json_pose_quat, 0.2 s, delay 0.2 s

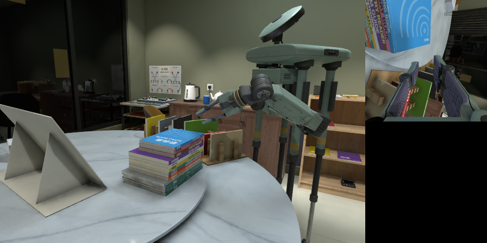R 721 185 209, 46 -73 -50, 27 -42 87, 29. Base. Camera 1203 956 379, -44 -88 -21, -90 45 1
{"arm": {"position": [0.721, 0.185, 0.209], "rotation": [0.481, 0.831, 0.243, 0.139], "gripper": 0.029}, "base": [0.000, 0.000, 0.000]}

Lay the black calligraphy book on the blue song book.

{"arm": {"position": [0.694, 0.089, 0.199], "rotation": [0.367, 0.887, 0.259, 0.108]}}
